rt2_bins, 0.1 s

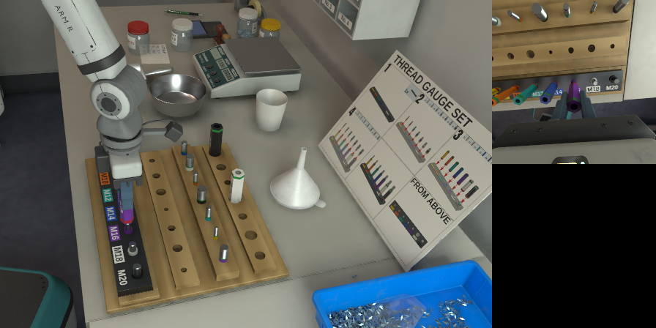R 502 -82 121, 0 0 -100, 37 -93 0, 21. Base. Camera 694 -756 782, 2 77 -63, 99 6 10

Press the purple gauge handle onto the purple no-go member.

0 128 128 127 128 128 128 254 128 128 128
